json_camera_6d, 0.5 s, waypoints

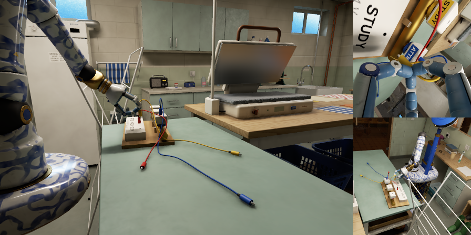R -155 -35 859, 79 54 30, 57 -82 0, 1, tips 0 -8 130, 9 3 133, -8 3 133. Base. Camera 298, -1 -97 -23
{"arm": {"position": [-0.155, -0.035, 0.859], "rotation": [-0.242, -0.172, 0.955, 0.568, -0.823, -0.004], "gripper": 0.001, "thumb": [0.000, -0.008, 0.130], "index": [0.009, 0.003, 0.133], "middle": [-0.008, 0.003, 0.133]}, "base": [0.000, 0.000, 0.000]}

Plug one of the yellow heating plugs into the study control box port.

{"arm": {"position": [-0.158, -0.023, 0.871], "rotation": [-0.224, -0.229, 0.947, 0.574, -0.817, -0.062], "gripper": 0.000, "thumb": [0.000, -0.004, 0.128], "index": [-0.002, -0.001, 0.124], "middle": [0.003, -0.002, 0.124]}, "base": [0.000, 0.000, 0.000]}
